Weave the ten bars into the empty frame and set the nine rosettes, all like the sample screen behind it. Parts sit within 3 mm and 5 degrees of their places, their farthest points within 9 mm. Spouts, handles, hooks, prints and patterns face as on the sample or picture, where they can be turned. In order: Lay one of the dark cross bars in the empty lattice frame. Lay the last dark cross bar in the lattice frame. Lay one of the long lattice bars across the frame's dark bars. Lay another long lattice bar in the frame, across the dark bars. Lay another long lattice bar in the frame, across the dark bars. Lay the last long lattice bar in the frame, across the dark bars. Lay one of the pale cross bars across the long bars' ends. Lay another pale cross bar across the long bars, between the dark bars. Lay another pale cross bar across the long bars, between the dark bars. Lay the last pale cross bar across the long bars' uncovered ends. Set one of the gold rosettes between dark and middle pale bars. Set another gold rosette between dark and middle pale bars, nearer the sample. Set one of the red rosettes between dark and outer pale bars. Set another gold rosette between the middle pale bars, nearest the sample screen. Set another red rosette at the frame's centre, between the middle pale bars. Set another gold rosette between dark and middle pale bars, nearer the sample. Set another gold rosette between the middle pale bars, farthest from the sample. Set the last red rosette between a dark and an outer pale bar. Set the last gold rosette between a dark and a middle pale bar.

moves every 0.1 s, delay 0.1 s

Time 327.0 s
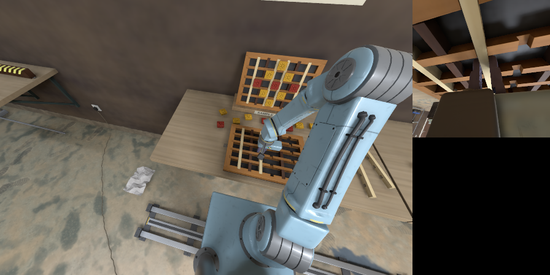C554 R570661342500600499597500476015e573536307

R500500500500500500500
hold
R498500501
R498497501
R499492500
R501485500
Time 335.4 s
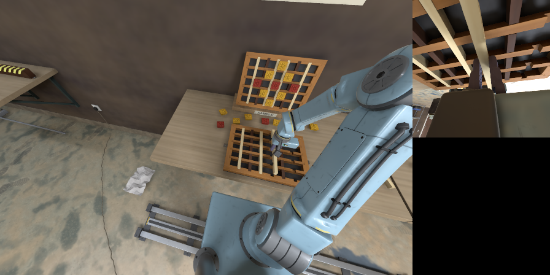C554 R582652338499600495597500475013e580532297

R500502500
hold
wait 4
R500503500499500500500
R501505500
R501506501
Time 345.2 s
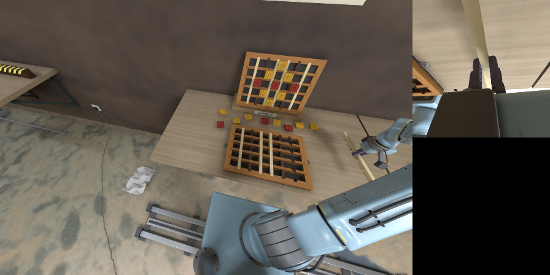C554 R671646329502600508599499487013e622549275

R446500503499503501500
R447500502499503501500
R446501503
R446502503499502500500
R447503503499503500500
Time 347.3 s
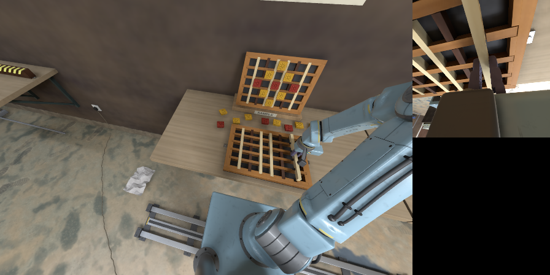C554 R608653332501600504597500476013e594533289

R500504501
R500503501
R500502502
R500504501500499500500
R500507501502499500500
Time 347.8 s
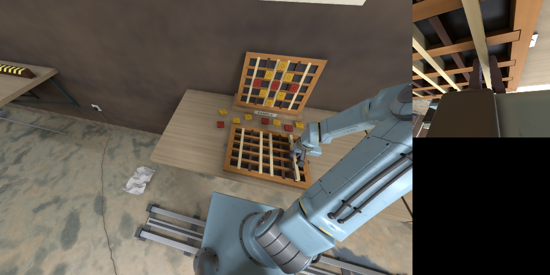C554 R608655333501600505597500476013e595534290

R500510500502500500500
R500510500501500500500
R499511500501500500500
R499510500502500499500
R500511500
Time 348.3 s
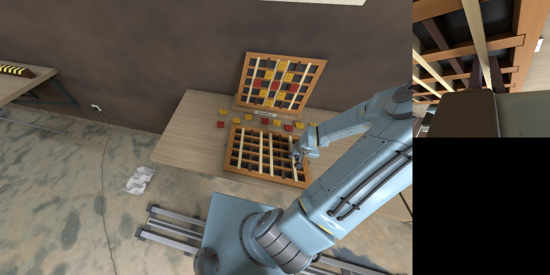C554 R608660333502600508597500476013e596536293

R500509500
R500508499
hold
R500504499
R500501499
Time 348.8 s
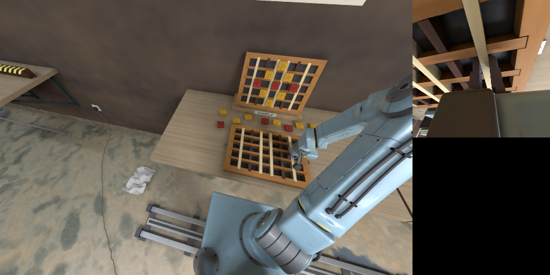C554 R608661333503600509597500476013e596537294

R500500499
hold
hold
R499500500500500501510
R499500500500500501508
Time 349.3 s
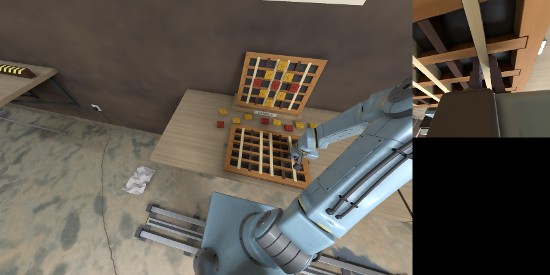C554 R608661333502600509597500476013e596537293

R500500500
hold
R500500500
R498499500
R498496501
R499491501
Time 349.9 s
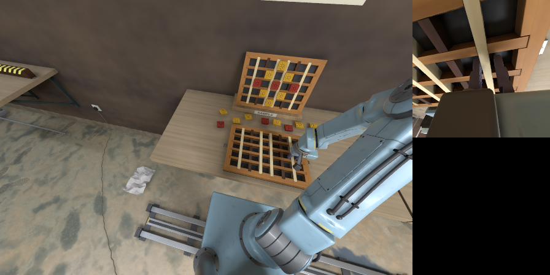C554 R607661333501600509597501476021e596537293

R502484502500500499531
R505476504
R512477512499499500500
R523485523498499501500
R531493532498499501500
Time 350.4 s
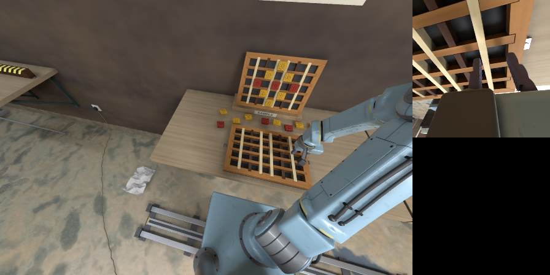C554 R611651337502600509597500477052e596534288

R535495536498498500500
R537497538498498500500
R537500540498499500500
R538502539498499500500
R538503539498499500500
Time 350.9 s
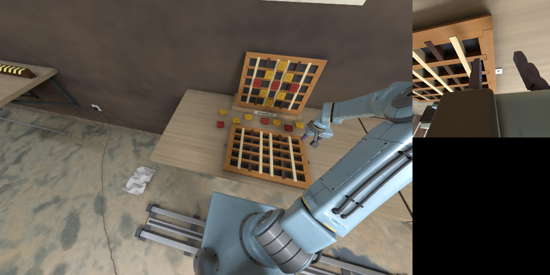C554 R630649357500600504598500479052e607547298

R537506538498498500500
R535507537
R534508534499499499500
R531508531499499499500
R524507526499499500500
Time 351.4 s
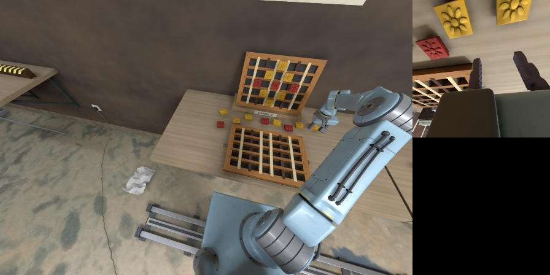C554 R650652377500600501598500482052e615569312

R517505518
R512503512
R507501506
R503501503499500500500
hold
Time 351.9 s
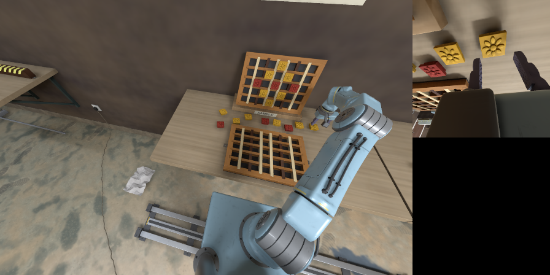C554 R657654385500600500599500483052e616580318

hold
hold
hold
hold
R500504503501502500500
R500509505501503500500
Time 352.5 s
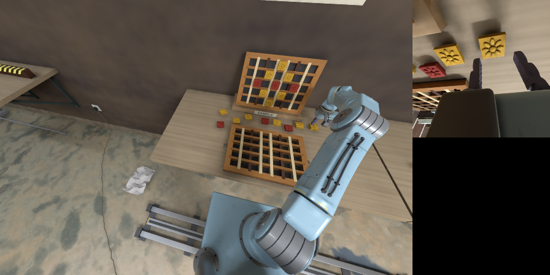C554 R657655385500600499598500483052e616581319

R500513505500503500500
R501513503
R501510501
R500505501
R500503500
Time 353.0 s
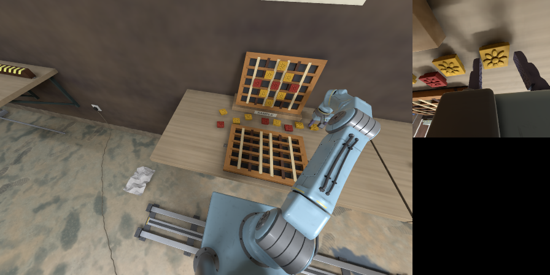C554 R657661387500600500598500479052e616586320

hold
R500501500
R500500500500501500460
R500500500500501500460
R500500500500500500460
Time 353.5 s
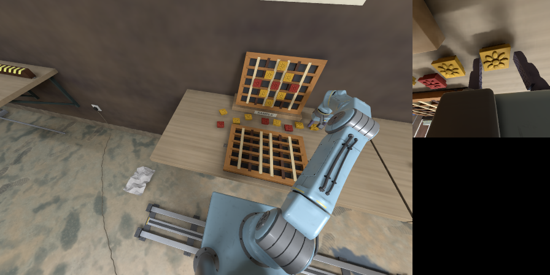C554 R657661387500600500598500478044e616586320

R500500500500500500490
R500499500500500500490
R500495500500500500490
R499488500
R498478499
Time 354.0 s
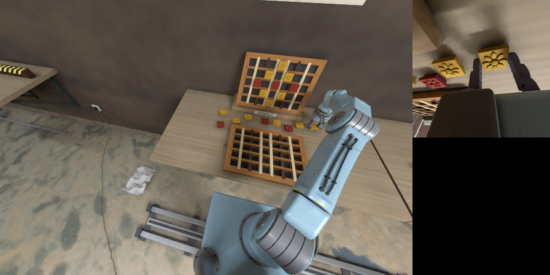C554 R657660387500600500598500479043e616584320

R495470496
R486473488e496466485
R476481480e494456478
R469489474e490454477
R464493472e487457477
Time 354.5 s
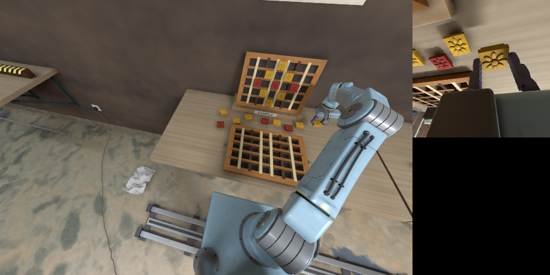C554 R651648382500600500598500478043e614570314

R461496470
R460496468500501500500
R459497467
R460498467
R460499467
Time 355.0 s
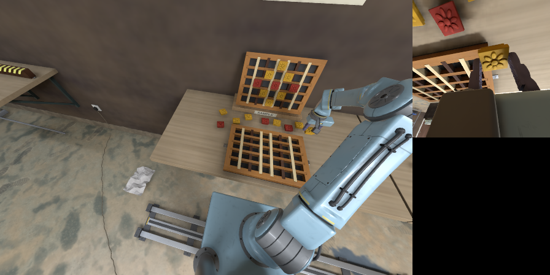C554 R628645363500600500597500477043e602545300

R459500467
R459501468
R459501468499501501500
R459502468
R460503467
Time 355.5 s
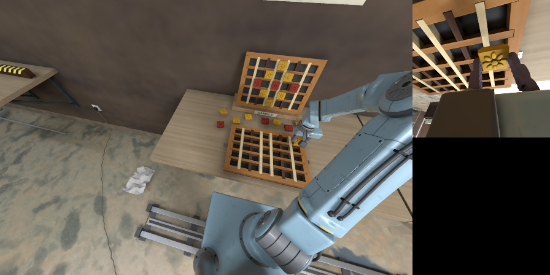C554 R608645347500600500597500477043e592535293

R461504468500500500500
R461505469
R466506473
R473507478
R483510486
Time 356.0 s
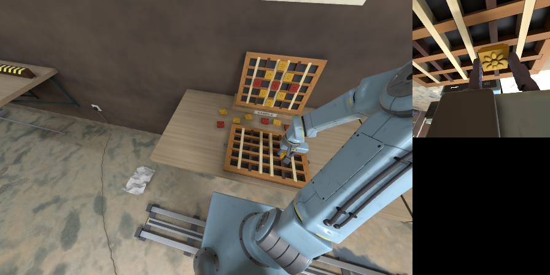C554 R586648328500600500597500476043e579526287

R491512493
R497511498
R500506500500501500500
R500503500
hold
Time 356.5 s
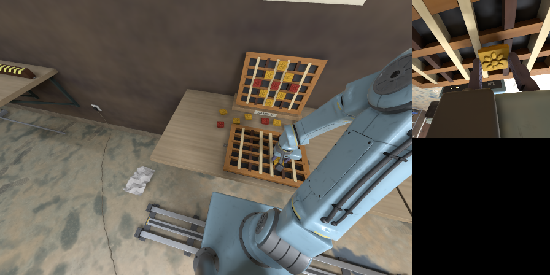C554 R582653326500600500597500476043e578528291

hold
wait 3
R501502500499500500500
R501505500498500500500
R501505501
R500504501
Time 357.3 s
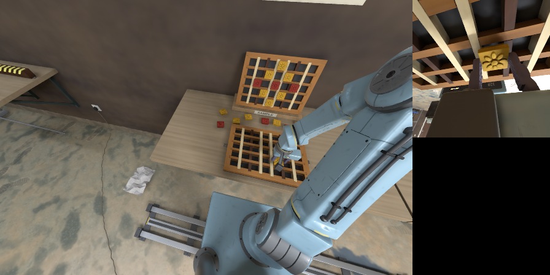C554 R582655325500600498597499475043e579529293

R500505500
R500506500
R500506500
R500506500
hold
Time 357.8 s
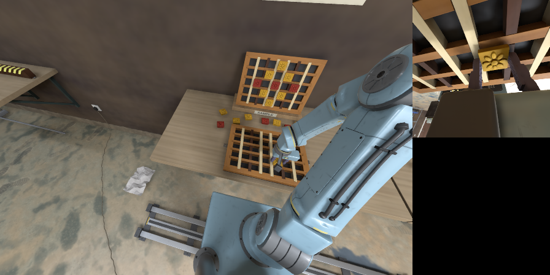C554 R582657326500600498597499476043e579530295

R500504500
R500503500
R500501500
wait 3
R500501500499500500510
R500501500499500500508
hold
hold
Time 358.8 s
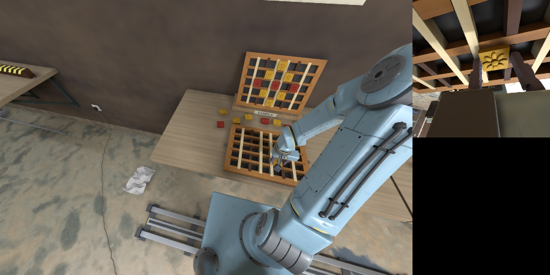C554 R582657326500600497597499476051e579531295

R500499500
R498499500
R498496501
R499492501
R504488504e505495488
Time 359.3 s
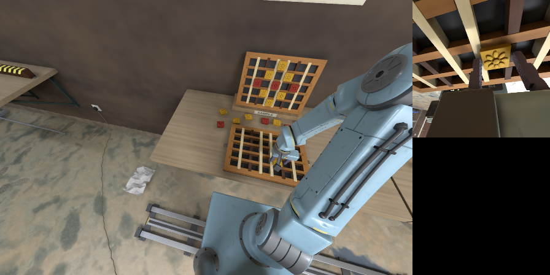C554 R582655326500600497597499476051e578529294

R510484511501499500500e508496487
R519485520
R526490530
R532495536500499500500
R533497538
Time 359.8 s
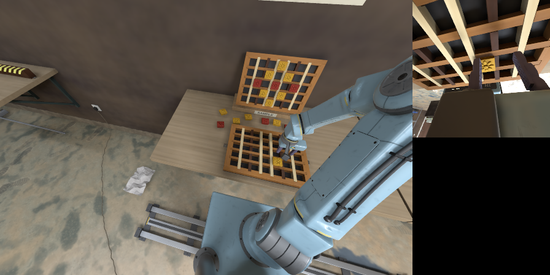C554 R593649339500600498597499477051e585531292

R533498538500499500500
R533500538501499500500
R534501538501499500500
R534502538
R534504538501499500500
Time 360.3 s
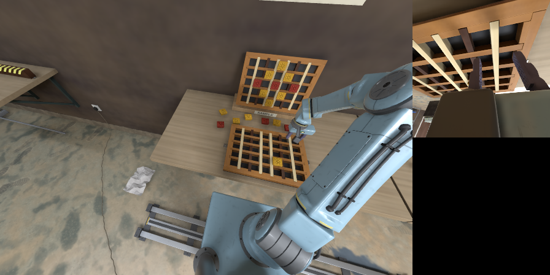C554 R609649358500600498598500479051e594540300

R533505538
R533506537501499499500
R532508537
R530508534500499500500
R526508529500499500500
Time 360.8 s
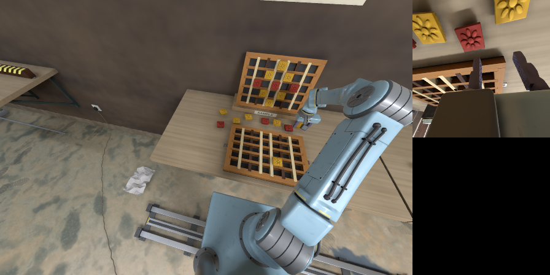C554 R627652378500600499598500481051e603556311

R519506523
R513504516
R509502510
R506501505501499500500
R502501502
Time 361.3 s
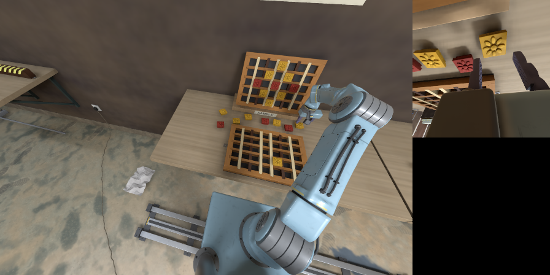C554 R636654388500600499598500482051e607570319

R501500501
hold
hold
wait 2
R500505502500501500500
R500510504500502500500
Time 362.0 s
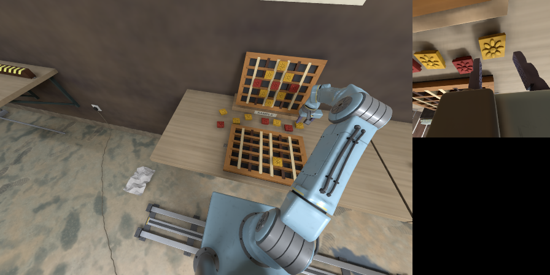C554 R636654388500600500598500482051e607570319

R500513504500502500500
R500513503
R500509502
R500506501
R500503500
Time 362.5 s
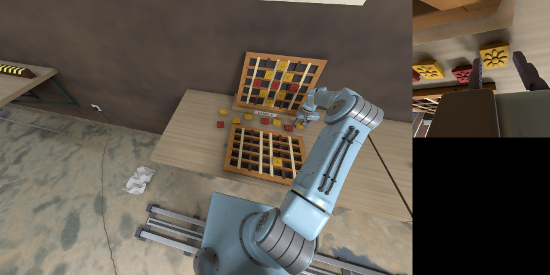C554 R636660390500600500598500480051e608574322

R500502500
hold
R499500500500500500460
R499500500500500500460
R500500500500500500460
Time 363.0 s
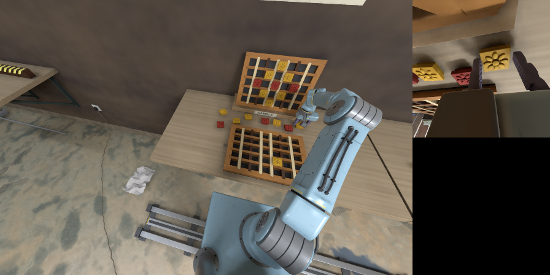C554 R636661390500600500598500480047e608575322

R500500500500500500460
R500500500500500500490
R500500500500500500490
R500497500500500500490e502499498
R500492500e502497497
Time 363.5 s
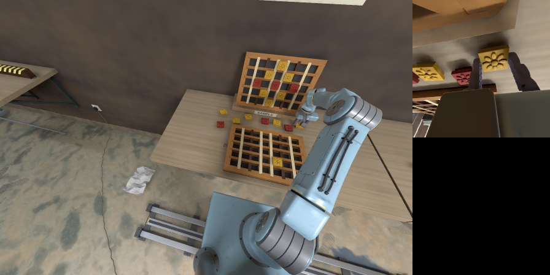C554 R636661390500600500598500480043e608575322

R500484499
R498474498
R491471492
R481477484500501500500
R472485477
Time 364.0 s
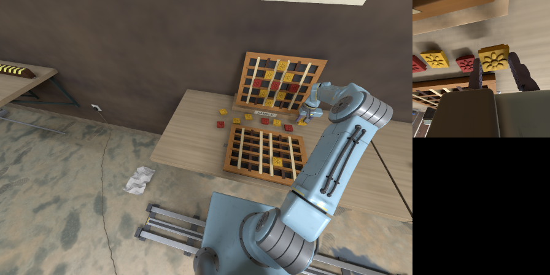C554 R633650388500600500598500480043e605564317

R465491471
R461495468500501500500
R459498467
R460499468499501500500
R460501468
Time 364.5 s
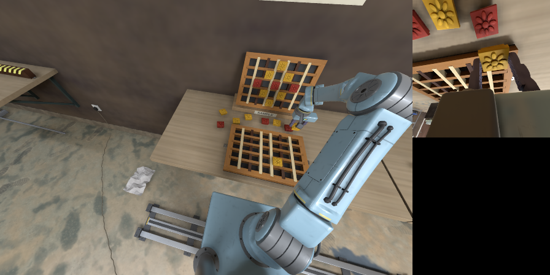C554 R613646371500600500598500478043e595545306

R461502468500501501500
R461503468
R465505471e485485488
R471506476499501500500e488490493
R479509483
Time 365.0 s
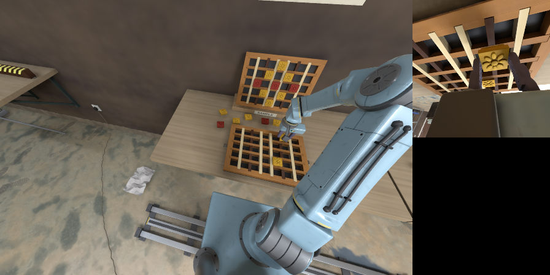C554 R595648356500600500597500476043e588537300

R488512491500500500500
R496511498
R499507500
R500503500
hold
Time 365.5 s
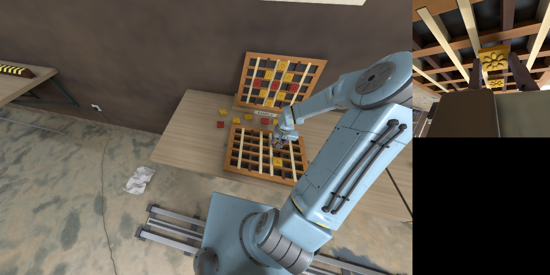C554 R588653351500600500597500476043e585536302

hold
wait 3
R500503500499500500500
R500506500
R500506501499500500500
R500505500
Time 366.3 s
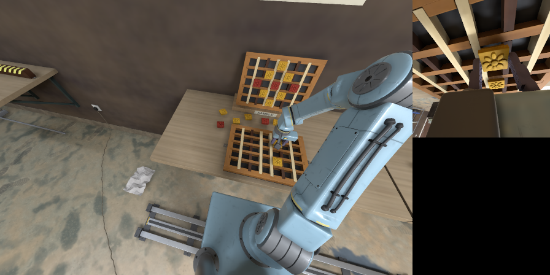C554 R588655351500600498597500476043e585538303

R500505500
R500506500
R500507500
R500507500
hold
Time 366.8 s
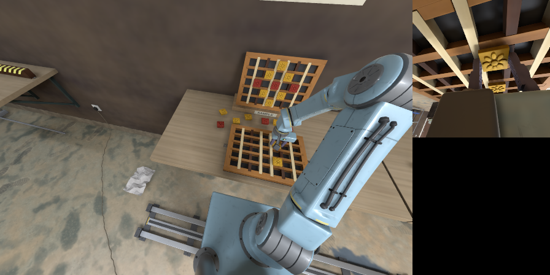C554 R588657351500600498597499476043e586539305

hold
R500503500
R500502500
R500501500
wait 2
R500501500500500500510
R500501500500500500508
hold
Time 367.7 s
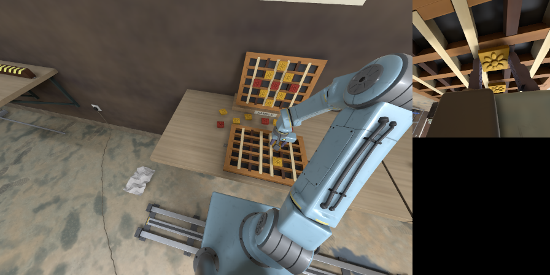C554 R588657351500600498597499476049e586539305

hold
R500500500
R498499500
R498497500
R499493501
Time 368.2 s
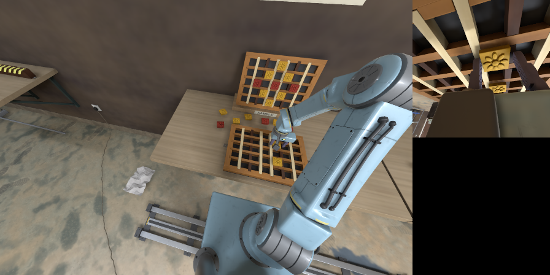C554 R588657351500600498597499476051e585539305

R503488504
R508484509
R516485517500499500500
R524491525
R531497532
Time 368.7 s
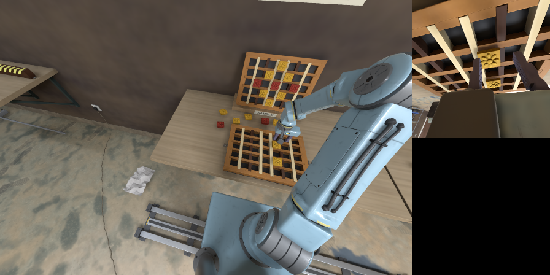C554 R594650358500600498597499477051e588539303

R533501534
R532504533501499500500
R532506533
R528507530
R523508525
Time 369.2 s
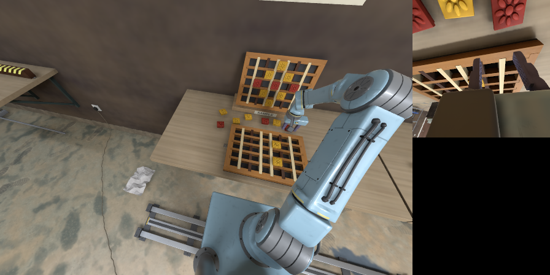C554 R611652376500600499597500477051e597552313

R517507519
R512505513
R508503508
R504501504
R502500502
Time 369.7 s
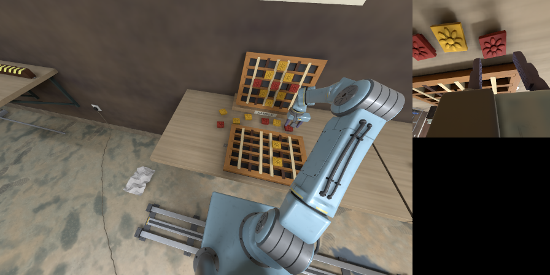C554 R618654383500600499597500477051e600559317

hold
hold
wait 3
R500505502500499500500
R500510503500498500500
R500514503
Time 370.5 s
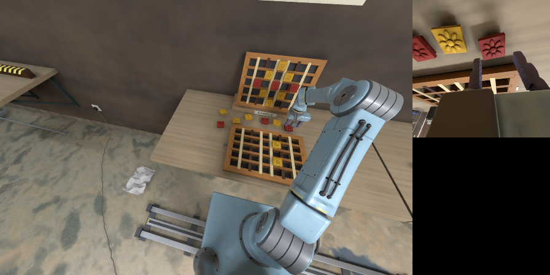C554 R618656384500600499598500479051e600561318

R500513502500499500500
R500509501
R500505500
R500503500
R500502500
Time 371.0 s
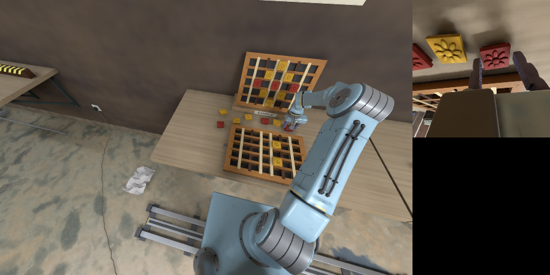C554 R618661384500600499598500480051e601563320

Re504501498
R500500500500500500460
R501501500500500500460
R500500500500500500460
R500500500500500500460
